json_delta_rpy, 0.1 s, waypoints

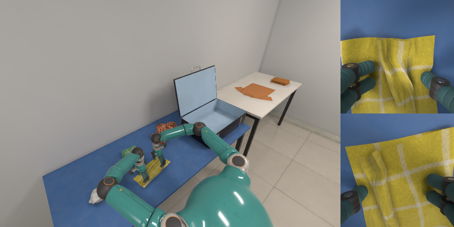R 583 -61 17, 0 -1 -100, -100 -9 0, 72, tips 0 -46 145, 12 44 146, -12 44 146. L 550 103 17, -2 -1 -100, 100 8 -2, 56, tips 0 38 145, 12 -35 146, -12 -35 147. Base. Camera -111 397 1011, 63 -53 -56, -65 -76 -1

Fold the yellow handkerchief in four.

{"right": {"position": {"x": -2.8, "y": -0.2, "z": -2.0}, "rotation": {"roll": -0.1, "pitch": -0.1, "yaw": 0.0}, "grip": 0.62, "thumb": {"thumb_x": 0.0, "thumb_y": -2.0, "thumb_z": 0.0}, "index": {"index_x": 0.0, "index_y": 4.0, "index_z": 0.0}, "middle": {"middle_x": 0.0, "middle_y": 4.0, "middle_z": 0.0}}, "left": {"position": {"x": 1.0, "y": 0.0, "z": -2.1}, "rotation": {"roll": 0.0, "pitch": 0.2, "yaw": 0.0}, "grip": 0.42, "thumb": {"thumb_x": 0.0, "thumb_y": -1.4, "thumb_z": 0.0}, "index": {"index_x": 0.0, "index_y": 1.4, "index_z": 0.0}, "middle": {"middle_x": 0.0, "middle_y": 1.9, "middle_z": 0.0}}, "base": {"forward": -0.1, "left": -0.3, "turn_left": 0.0}}
